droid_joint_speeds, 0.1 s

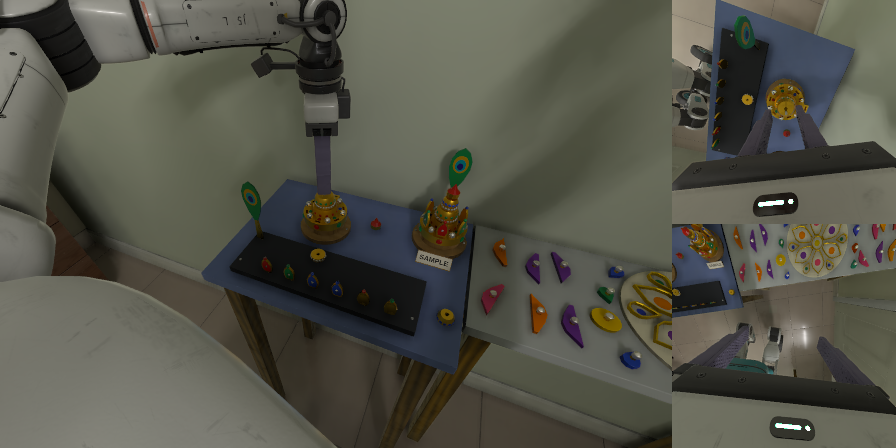R joints 155 25 -126 81 -35 102 -138, 404 -174 362, 0 0 -100, 0 -100 0, 128. L joints 120 56 -117 88 -74 88 -21, 494 366 113, 1 0 -100, 75 66 1, 44. Torso joints 216. Base. Head 38 43. Camera 135 52 438, 58 46 -68, 62 -78 0

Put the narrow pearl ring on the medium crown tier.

[0.00, -0.01, 0.00, -0.02, 0.00, 0.01, 0.00, 0.00, 0.34, 0.20, -0.20, 0.67, 0.11, -0.03, 1.88, 0.73, -0.005, 0.000, 0.000, 0.00, 0.00, 0.00]
